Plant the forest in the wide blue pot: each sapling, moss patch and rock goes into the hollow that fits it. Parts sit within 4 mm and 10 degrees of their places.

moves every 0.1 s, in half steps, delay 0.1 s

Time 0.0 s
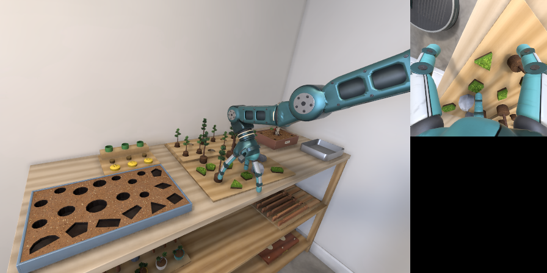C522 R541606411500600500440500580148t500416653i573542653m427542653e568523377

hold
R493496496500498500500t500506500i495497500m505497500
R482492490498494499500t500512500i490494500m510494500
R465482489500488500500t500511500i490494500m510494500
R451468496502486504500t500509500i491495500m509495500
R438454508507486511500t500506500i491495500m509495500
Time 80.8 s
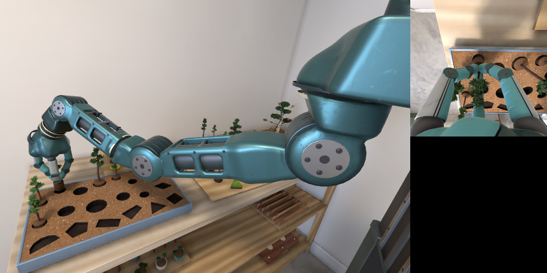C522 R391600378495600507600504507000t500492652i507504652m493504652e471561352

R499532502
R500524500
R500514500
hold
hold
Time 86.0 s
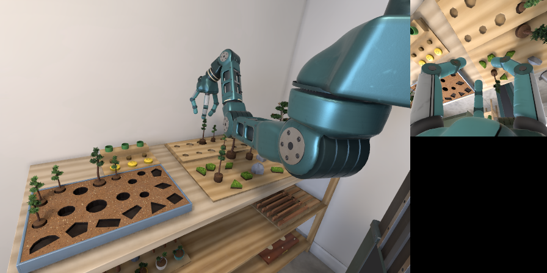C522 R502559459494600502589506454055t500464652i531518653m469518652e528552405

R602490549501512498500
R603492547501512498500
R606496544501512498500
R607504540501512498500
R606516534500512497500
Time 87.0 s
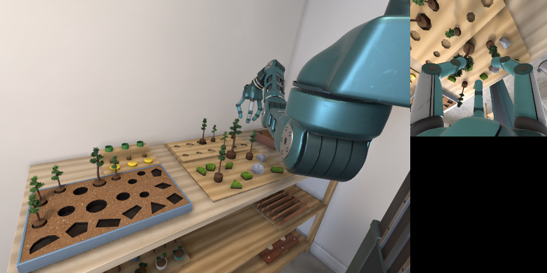C522 R555566477498600502578503437055t500464652i531518653m469518652e559542408

R549538496498506496500
R532526495
R515514497498502499500
hold
R500500500
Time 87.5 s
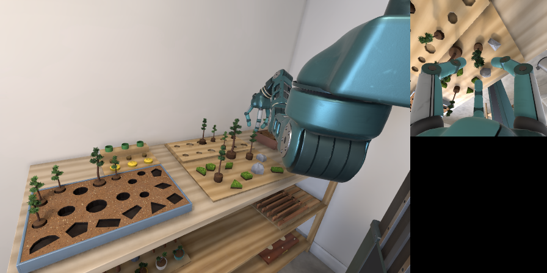C522 R565573476500600500576500434055t500464652i531518653m469518652e565546407

hold
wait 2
R498510499
R497524497
R497542497
R497556500
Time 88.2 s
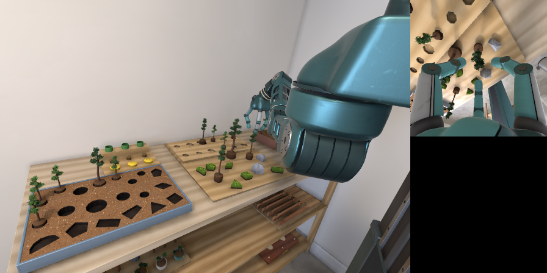C522 R564577476500600500575500434055t500464652i531518653m469518652e565548406

R499572502
R500580500t500502500i497498500m502499500
R500576500t500508500i493496500m507496500
R500564500t500512500i489494500m510494500
R500550500t500512500i489494500m510494500
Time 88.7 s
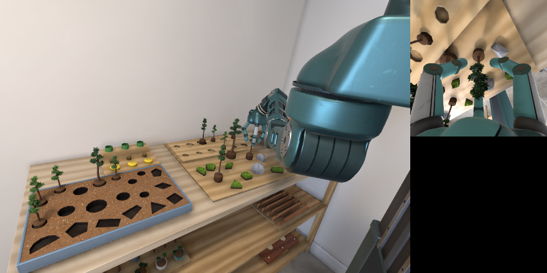C522 R564595476500600500575500434047t500469652i527516653m472516652e564559404

R500536500t500512500i489494500m510494500
R500518500i493496500
Rt500504499i495497498m505497498
Rt500501500i498499500m502499500
Rt500504500i496497500m504498500
hold
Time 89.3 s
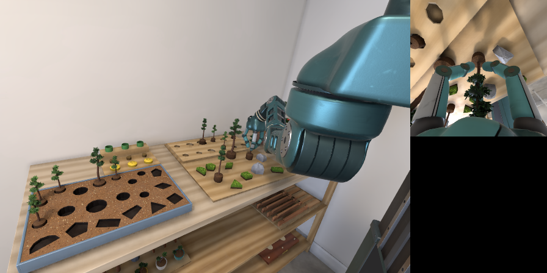C522 R564601476500600500575500434019t500482652i515509652m484509652e564562402

Rt500504500i496497500m504498500
Rt500505500i495497500m504498500
Ri495497500m504498500
Rt500505500i495497500m504498500
Rt500505500i495497500m504497500
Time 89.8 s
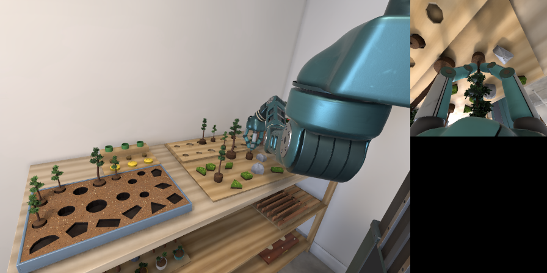C522 R564601476500600500575500434007t500489652i509505653m489507652e564562402

Rt500501500i498499499m501499499
Rt500503498i494496496m506497497
Rt500506496i490494493m510494494
Rt500508495i488493492m512493493
hold
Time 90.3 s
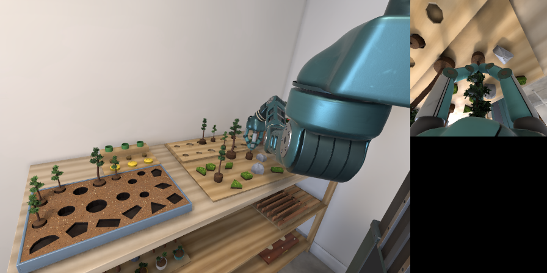C522 R564601476500600500575500434002t500491652i507504653m490506653e564562402

hold
R498484499
R500466497
R499440492495496503500
R497422482489492507500
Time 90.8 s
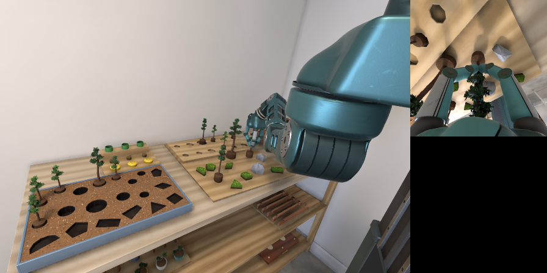C522 R564597475500600500576500435002t500491652i507504652m490506652e564561403

R490404471481488511500
R479402460477484512500
R463406457474482513500
R445422460474480513500
R420438466477478510500
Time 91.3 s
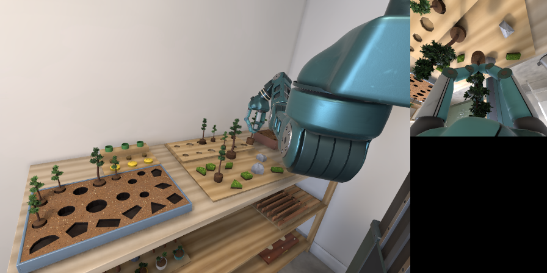C522 R558574467491598482583497445002t500491652i507504652m490506652e565544407

R401454469478478508500
R389472472481480505500
R385482474485480503500
R382492474487480503500
R383496473490480502500
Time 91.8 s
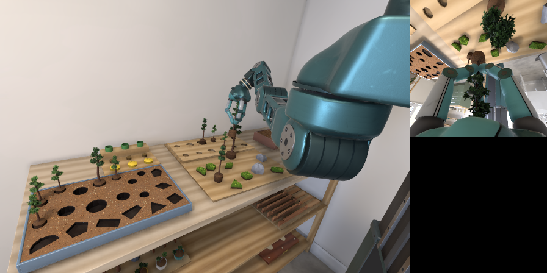C522 R532565459491593464592494462002t500491652i507504652m490506652e552530410

R383502470493480502500
R386506467494478501500
R386508462494478501500
R387506458496478502500
R390506452496478502500i489495494m512493493
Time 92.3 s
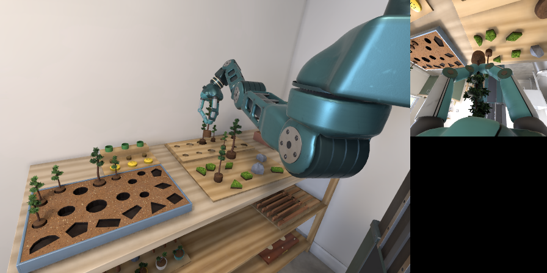C522 R503566451498591458598493481002t500491652i507504652m490506652e534528409

R392504449497478500500
R394504443497476500500
R397504440499474502500
R399504437499474502500
R400502432499474502500
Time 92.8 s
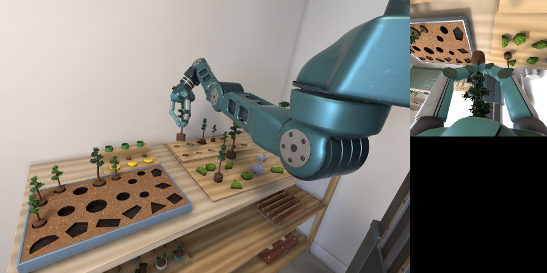C522 R476567437507590456600493503002t500491652i507504652m490506652e515530404

R403502426499474502500
R405504423500474503500
R410504420502476501500
R412504418502476501500
R416504417502474504500
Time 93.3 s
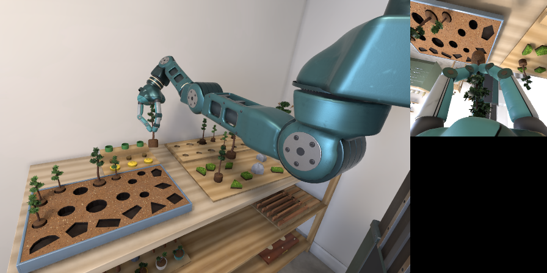C522 R451568418516590459597494525002t500491652i507504652m490506652e498530395

R419502412503474505500
R422502409505474507500
R423504407508474506500
R425508406508474509500
R429514407511474512500
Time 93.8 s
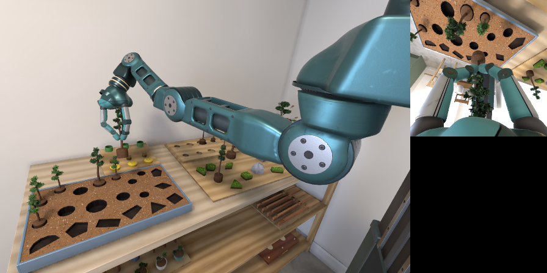C522 R431569396521593468588496547002t500491652i507504652m490506652e483533382

R431526413514472514500
R431536426517472517500
R435550447519474521500
R443560469521476522500
R456564490519478521500
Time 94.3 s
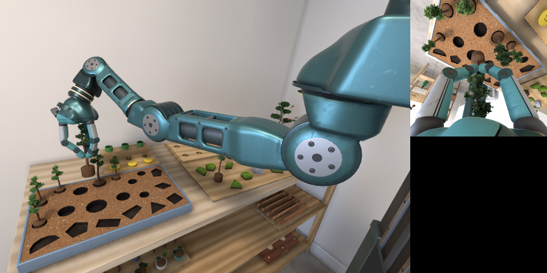C522 R413578378513598487575499566002t500491652i507504652m490506652e473542368

R466560504518482519500
R478550511513486516500
R487538513508490512500
R494520508
Ri489495494m512492492
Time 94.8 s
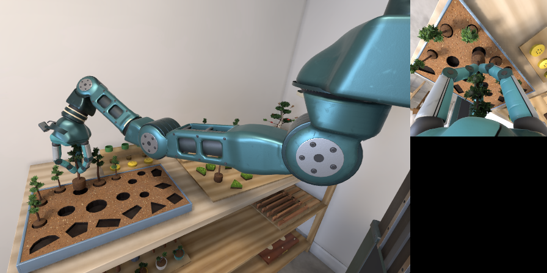C522 R406591380500600500566500575002t500491652i507504652m490506652e473552363

R500500500502500501500i489495494m512492492
Ri489495494m512492492
Ri489495494m511493493
Ri489495494m511493493
R502508501i489495494m511493493
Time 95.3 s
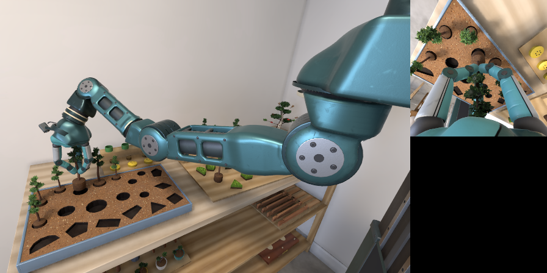C522 R406592380500600501565500576002t500491652i507504653m490506652e473553363

R502518501i489495494m511492493
R502528501i489495494m512492493
R500530500i489495494m511492493
R501530498i489495494m511492493
R500524500i489495494m512492493
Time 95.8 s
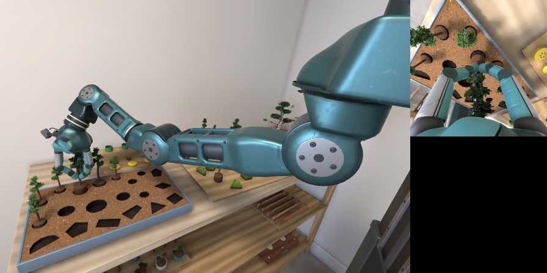C522 R406597380500600500566500576002t500491652i507504653m490506652e474556363

R500512500i489495494m512492493
R500504500t499506497i489495494m512492493
Ri489495494m512492493
Ri489495494m512492493
Rt500505497i492496495m509494494
R500500500t500502499i497499498m503498498
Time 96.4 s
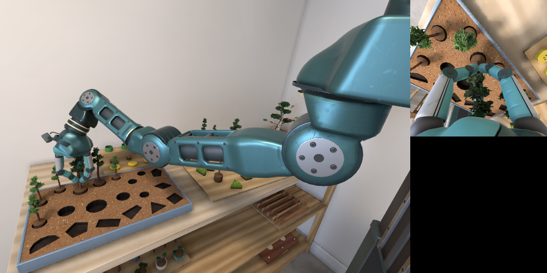C522 R406600380500600501566500576002t500491652i507504653m490506652e474557363

R500502500t500499500i501500500m499500500
Rt500499500i501501500m499501500
Rt500498500i501501500m499501500
Rt500498500i502501500m498501500
Rt500494500i506503500m495503500
Rt500489500i511506500m491505500
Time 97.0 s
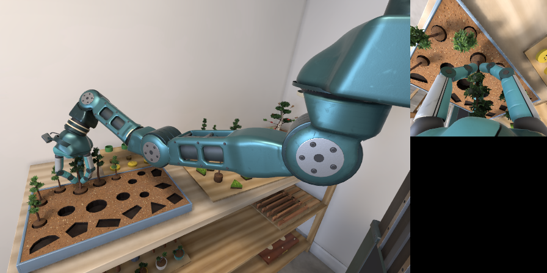C522 R406600380500600501566500576008t500488652i510506653m488507653e474557363

Rt500484500i514508500m487507500
Rt500482500i516509500m485509500
Rt500485500i514508500m487507500
hold
hold
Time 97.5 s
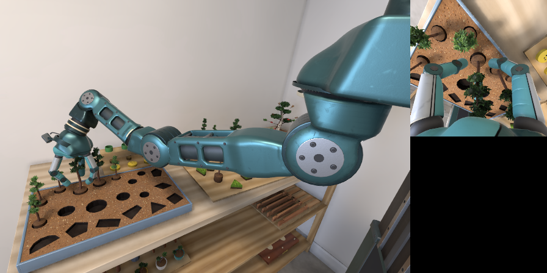C522 R406600380500600501566500576050t500466652i528516653m471517653e474557363

hold
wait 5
R502502501
hold
hold
hold
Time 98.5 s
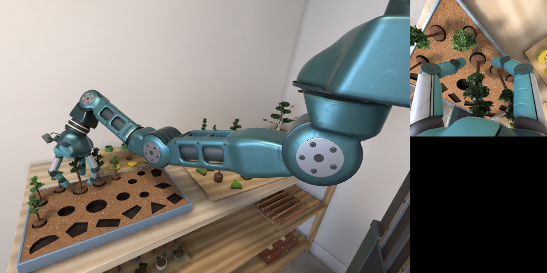C522 R406600380500600501566500576056t500464652i532518653m468518653e474558363

R500496500
R498490499e498486499
R498480499e498476499
R501470498e497468500
R503460500e500460500
R500450500e499450502
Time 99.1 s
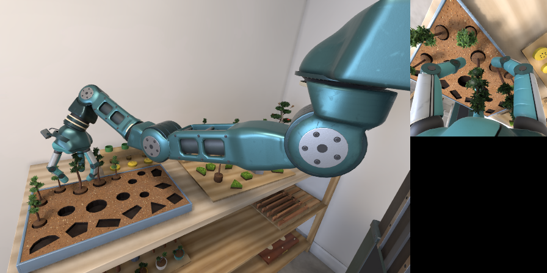C522 R406596380500600501565500576056t500464652i532518653m468518653e474554363

R500444500e499444502
R500440500e497444500
R500442500e499446502
R500448500e499448502
R500450500e500450500
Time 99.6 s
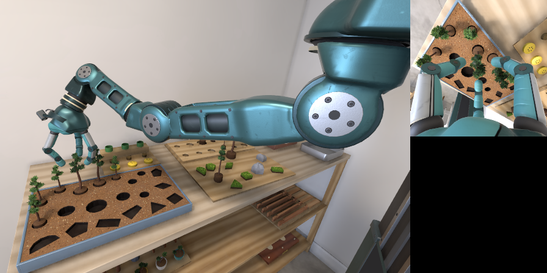C522 R406581380500600500566500576056t500464652i532518653m468518653e474541363

R500452500e500450500
R500452500e500452500
R501454498e500452500
R501454498e500452500
R500450500e499450502
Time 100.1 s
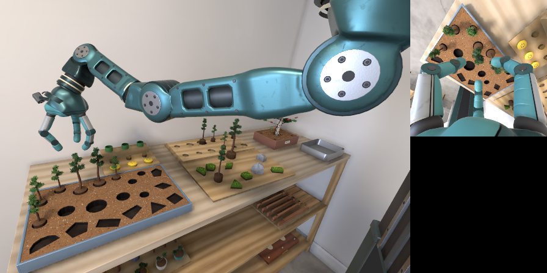C522 R406569380500600500566500576056t500464652i532518653m468518653e474528363

R500452500e499450502
R500454500e500452500
R502454501e500452500
R500450500e499450502
R500450500e499450502
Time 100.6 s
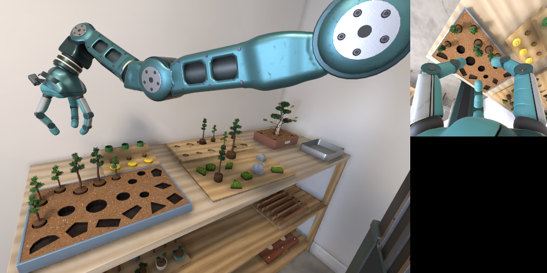C522 R406556380500600500566500576056t500464652i532518653m468518653e474516363

R500452500e500450500
R500456500e500452500
R500460500e500454500
R501470498e500462500
R500480500
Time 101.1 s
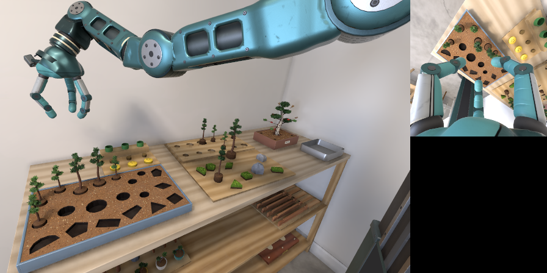C522 R406545380500600500565500576056t500464652i532518653m468518653e474503363

R500492500
hold
hold
hold
hold
R513502506498504499500
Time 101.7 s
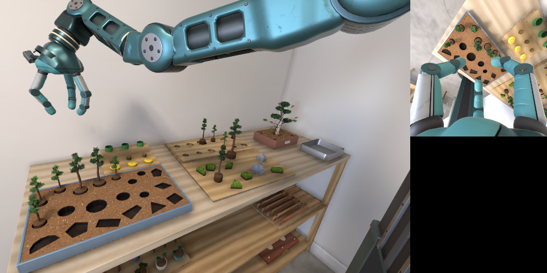C522 R406544380500600501566500576056t500464652i532518653m468518653e474501363

R528506513498510499500
R548512521500518497500
R563516527500524497500
R582520535498528499500
R594522537498532499500
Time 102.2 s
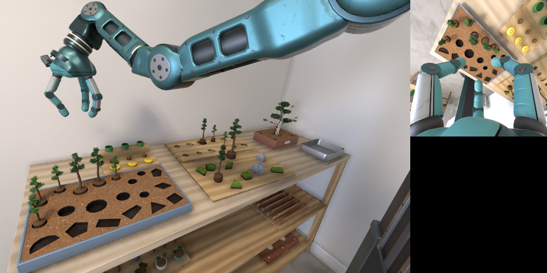C522 R414546384501600500574499568056t500464652i532518653m468518653e480511364

R599524539498536499500
R601524540500538497500
R602526539500538497500
R602524539500536497500
R601524538500536500500
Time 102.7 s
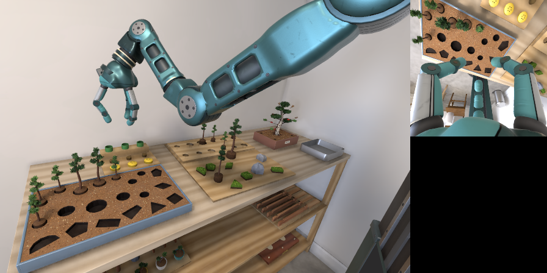C522 R440552393501600499591500542056t500464652i532518653m468518653e497531366

R601524538501536498500
R604524537501536498500
R604524537500536497500
R602524536498536499500
R602524536500536497500
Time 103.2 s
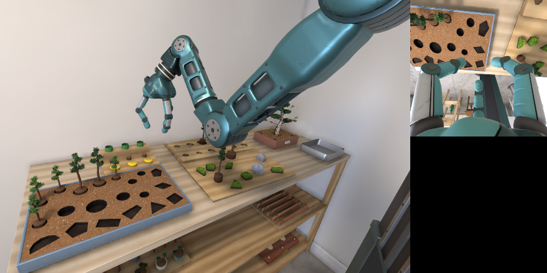C522 R466558402501600499599499511056t500464652i532518653m468518653e514543365

R602522536501536498500
R602522536501536498500
R603524534501536498500
R603524534501536498500
R600526535501538498500
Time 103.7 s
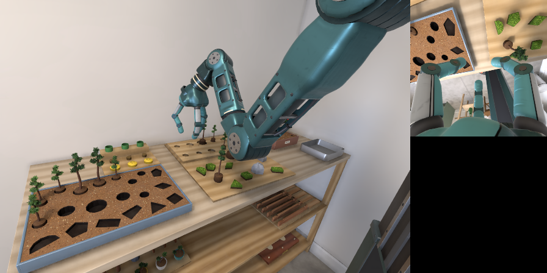C522 R492564411501600498598499479056t500464652i532518653m468518653e529549363

R597528532501536498500
R587528529501532498500
R575526525503528500500
R553522517503520500500
R537516512501514498500
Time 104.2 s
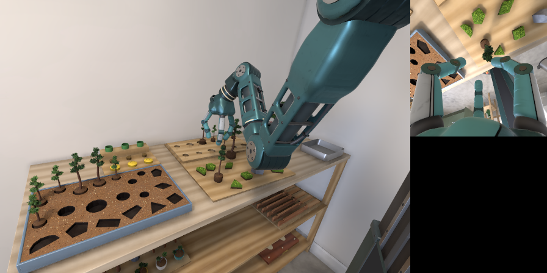C522 R516571419500600499587499451056t500464652i532518653m468518653e540553359

R519508505
hold
hold
hold
hold
R499512502502500501500
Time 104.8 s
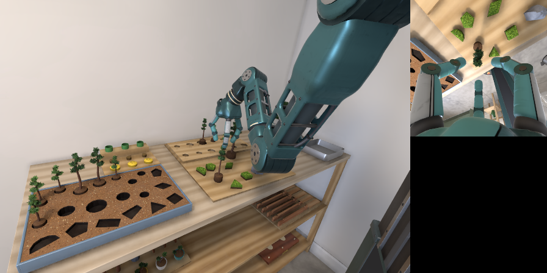C522 R521573420501600500584499445056t500464652i532518653m468518653e542554358

R496526505
R496544502
R497556500
R498572499
R500580500t500502500i497498500m503499500
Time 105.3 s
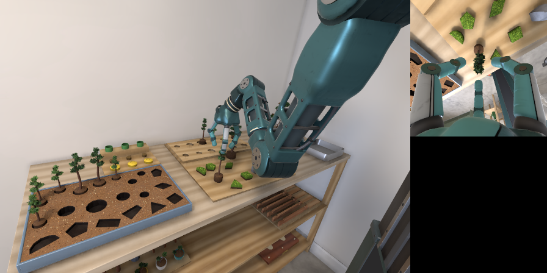C522 R520581421500600500584500445056t500464652i532518653m468518653e543555354

R500578500t500508501i492496500m507496500
R500568500t500511501i489494500m510494500
R500550500t500512500i489494500m511494500
R500536497t500513500i489494500m511494500
R500518500t500506499i495497499m505497499
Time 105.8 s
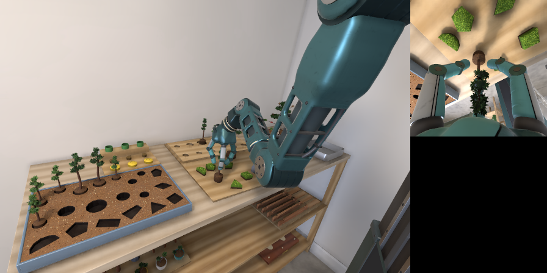C522 R520599421500600500584500445035t500474653i522513653m477513653e543557348

R500506500t500505498i494497497m505497497
Rt500503500i498499500m502499500
Rt500504501i497498501m503498501
Rt500503501m501499501
Rt500505500i496498500m504498500
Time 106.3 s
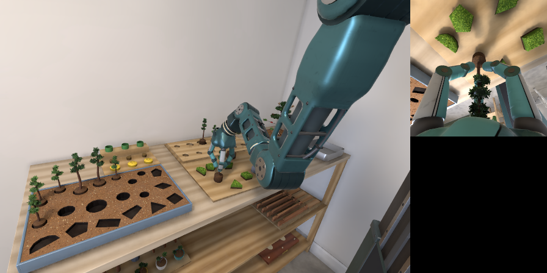C522 R520601421500600500584500445018t500483652i515509652m484509652e543557347

Rt500506500i495497500m504498500
Ri495497500m504498500
Rt500505500i495497500m504498500
Rt500506500i495497500m504497500
Rt500501500i495497500m501500500
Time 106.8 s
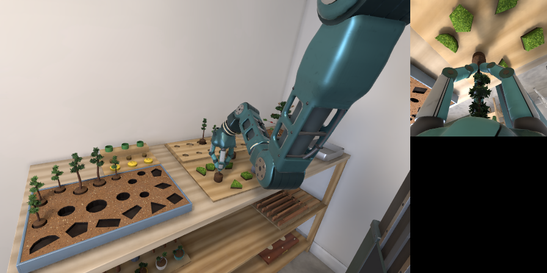C522 R520601421500600500584500445006t500490653i509505653m488507653e543557347

R500500500499502502500t500503498i495497497m504498497
Rt500506496i491495494m509495495
R500500500500500500500t500508495i491495493m511494494
Rt500506496i493496495m509495495
hold
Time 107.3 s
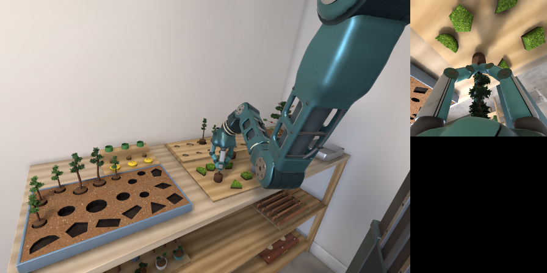C522 R520601421500600500583500445002t500492652i507504653m489506652e544557347

Rt500505498
hold
R500498500
R500486500t500506496i492496495
R496472499
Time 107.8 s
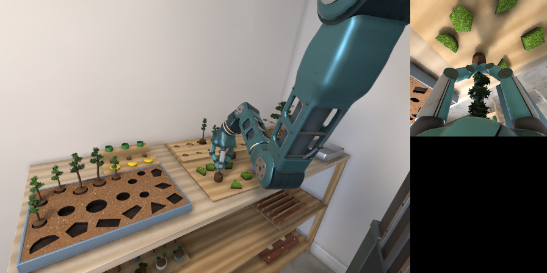C522 R520601421500600500584500445002t500492652i507504652m489506652e544557347

R487458494500498500500i492496495m509494495
R473454486500496500500i492496495
R452462474500492500500t500507497i491496495
R432474463500488500500m510494494
R415482452497484500500i490495495m511493494
